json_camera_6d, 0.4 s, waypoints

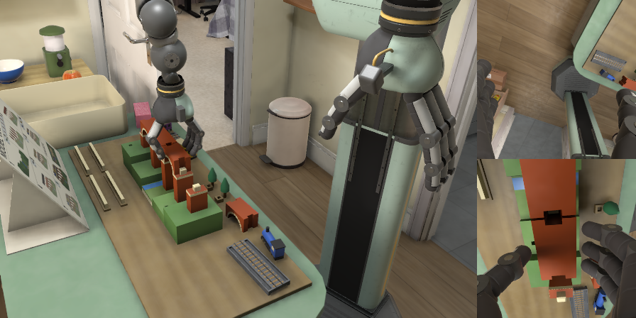R -149 -23 1105, -1 84 54, 87 -26 42, 54, tips 0 -37 145, 23 35 147, 0 35 146, -23 34 147. L 175 -14 570, -2 85 53, -76 -35 54, 126, tips 0 76 145, 23 -74 147, 0 -74 147, -23 -74 147. Base. Camera 729, 2 -85 -53
{"right": {"position": [-0.149, -0.023, 1.105], "rotation": [-0.495, -0.471, 0.730, 0.869, -0.259, 0.421], "gripper": 0.054, "thumb": [0.000, -0.037, 0.145], "index": [0.023, 0.035, 0.147], "middle": [0.000, 0.035, 0.146], "ring": [-0.023, 0.034, 0.147]}, "left": {"position": [0.175, -0.014, 0.570], "rotation": [-0.646, 0.392, -0.655, -0.763, -0.355, 0.541], "gripper": 0.126, "thumb": [0.000, 0.076, 0.145], "index": [0.023, -0.074, 0.147], "middle": [0.000, -0.074, 0.147], "ring": [-0.023, -0.074, 0.147]}, "base": [0.000, 0.000, 0.000]}

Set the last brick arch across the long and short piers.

{"right": {"position": [-0.129, -0.043, 1.081], "rotation": [-0.502, -0.475, 0.722, 0.865, -0.263, 0.428], "gripper": 0.055, "thumb": [0.000, -0.037, 0.145], "index": [0.023, 0.036, 0.147], "middle": [0.000, 0.035, 0.147], "ring": [-0.023, 0.035, 0.147]}, "left": {"position": [0.175, -0.014, 0.570], "rotation": [-0.646, 0.392, -0.655, -0.763, -0.356, 0.540], "gripper": 0.126, "thumb": [0.000, 0.076, 0.145], "index": [0.023, -0.074, 0.147], "middle": [0.000, -0.074, 0.147], "ring": [-0.023, -0.074, 0.147]}, "base": [0.000, 0.000, 0.000]}
